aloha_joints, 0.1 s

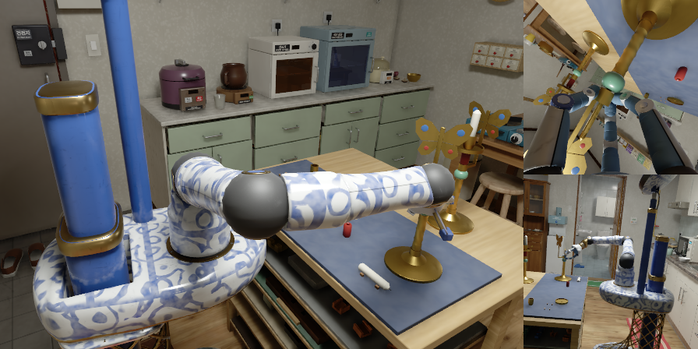R joints 92 72 87 103 -24 42 -157, 556 -150 984, 59 61 -53, -75 66 -7, 14, tips 0 -26 150, 6 6 147, -9 5 148. Torso joints 483. Base. Camera -70 -757 1410, 31 85 -43, 94 -34 2
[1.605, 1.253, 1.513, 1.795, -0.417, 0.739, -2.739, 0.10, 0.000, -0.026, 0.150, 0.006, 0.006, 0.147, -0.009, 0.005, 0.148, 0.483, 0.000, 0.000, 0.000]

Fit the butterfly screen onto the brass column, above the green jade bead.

[1.602, 1.253, 1.512, 1.793, -0.417, 0.739, -2.739, 0.00, 0.000, -0.006, 0.142, 0.001, -0.008, 0.142, -0.002, -0.008, 0.142, 0.483, 0.000, 0.000, 0.000]
